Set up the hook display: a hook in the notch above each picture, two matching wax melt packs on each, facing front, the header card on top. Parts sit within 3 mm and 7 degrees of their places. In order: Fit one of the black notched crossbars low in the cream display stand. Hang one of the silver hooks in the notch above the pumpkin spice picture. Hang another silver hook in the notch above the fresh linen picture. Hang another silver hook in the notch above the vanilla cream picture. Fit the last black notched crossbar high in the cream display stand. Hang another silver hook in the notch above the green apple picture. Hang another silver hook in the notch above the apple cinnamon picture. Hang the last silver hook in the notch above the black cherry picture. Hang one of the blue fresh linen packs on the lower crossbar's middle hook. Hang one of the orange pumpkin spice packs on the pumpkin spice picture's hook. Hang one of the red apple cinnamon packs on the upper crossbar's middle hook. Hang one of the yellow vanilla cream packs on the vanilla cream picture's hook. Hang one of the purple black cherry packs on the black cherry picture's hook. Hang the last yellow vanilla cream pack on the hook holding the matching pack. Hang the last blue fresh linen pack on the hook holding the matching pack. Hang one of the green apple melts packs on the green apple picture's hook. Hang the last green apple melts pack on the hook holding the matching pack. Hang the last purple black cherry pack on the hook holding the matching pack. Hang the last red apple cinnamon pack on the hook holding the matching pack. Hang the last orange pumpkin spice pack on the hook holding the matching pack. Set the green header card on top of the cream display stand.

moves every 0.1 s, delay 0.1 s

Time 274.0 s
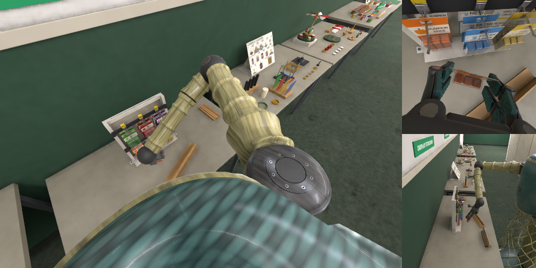C554 R430704356487589544596501527072e513588399 E457554

R485499484502482500500
R484501491502482500500
R485502497502483501500
R486503501502484501500
R485504506502488501500
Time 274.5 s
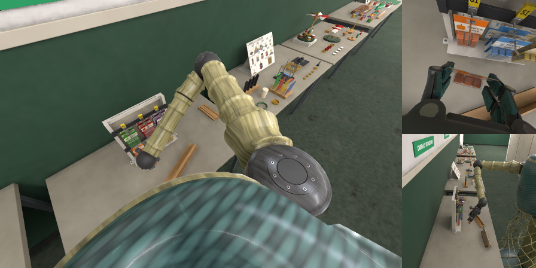C554 R422703349471587539581500559072e506584398 E457554

R485504510501493501500
R488502511
R491501510
R495500506
hold
